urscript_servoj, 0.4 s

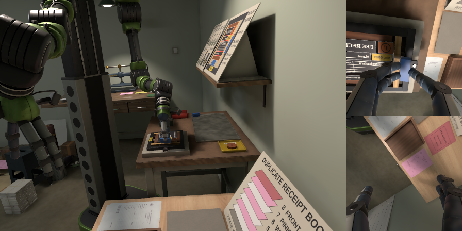R joints 42 64 23 -28 -116 -47, 530 -683 272, 0 0 -100, 100 0 0, 126, tips 0 -75 146, 12 74 147, -12 74 147. L joints -34 5 88 23 -54 146, 466 -87 80, 3 -7 -100, 49 -87 8, 15, tips 0 17 145, 12 -15 146, -12 -14 147. Torso joints 747. Base. Camera 1013 -891 473, -50 82 -29, 86 50 -7
servoj([0.7263, 1.1120, 0.3975, -0.4934, -2.0181, -0.8255]) # right
rq_move(0) # right
set_thumb([0.000, -0.075, 0.146]) # right
set_index([0.012, 0.074, 0.147]) # right
set_middle([-0.012, 0.074, 0.147]) # right
servoj([-0.5902, 0.0793, 1.5425, 0.4029, -0.9429, 2.5543]) # left
rq_move(225) # left
set_thumb([0.000, 0.017, 0.145]) # left
set_index([0.012, -0.015, 0.146]) # left
set_middle([-0.012, -0.014, 0.147]) # left
set_torso([0.747])
set_base([0.000, 0.000, 0.0000])

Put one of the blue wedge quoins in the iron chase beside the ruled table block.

servoj([-0.5890, 0.0705, 1.5183, 0.4265, -0.9031, 2.5144]) # left
rq_move(255) # left
set_thumb([0.000, 0.006, 0.141]) # left
set_index([0.012, -0.007, 0.143]) # left
set_middle([-0.012, -0.005, 0.143]) # left
set_base([0.000, 0.000, -0.0005])
